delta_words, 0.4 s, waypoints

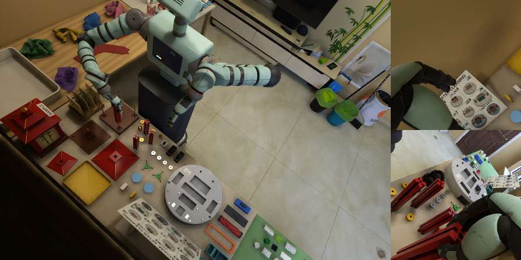R -188 1072 706, 3 100 -7, 86 -6 -51, 19, tips 13 26 105, 18 58 106, 3 57 107. L 100 765 497, -1 100 0, 60 1 80, 81, tips 13 10 103, 18 -89 104, 3 -90 105. Base. Camera 1320, 19 85 50, 98 -22 0

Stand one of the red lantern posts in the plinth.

R down 61 tipaway 0 close 15t500511497i500495499m500494498 L right 0
